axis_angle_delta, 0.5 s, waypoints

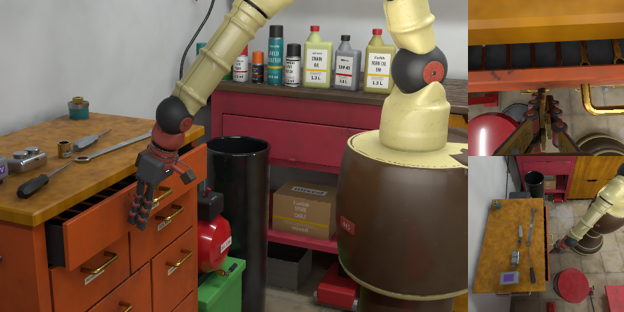R 689 -124 29, 26 -26 -93, -71 -71 0, 0. Camera 979 1196 602, -35 -89 -30, -93 37 1

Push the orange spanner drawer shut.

position: 3.7 -3.6 0.0; rotation: -0.54 -0.84 0.00 0.8; gripper: 0.0
